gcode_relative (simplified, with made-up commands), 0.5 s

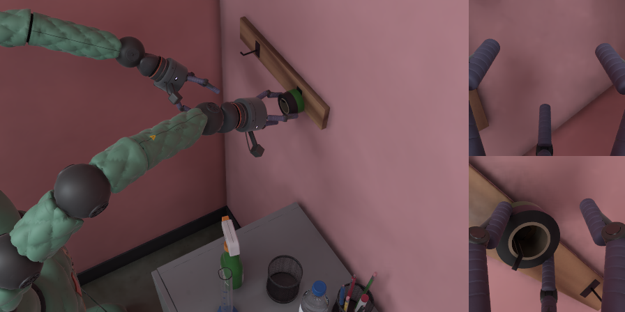R 825 2 1219, 90 12 -41, -42 11 -90, 72. L 676 162 1191, 69 -30 -66, -72 -36 -59, 95. Camera 337 -768 2156, 26 57 -78, 91 -42 -1

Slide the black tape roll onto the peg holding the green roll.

T1 G91 G1 X0.3 Y0.3 Z0.4 A0.0 B0.0 C0.0 S98.2
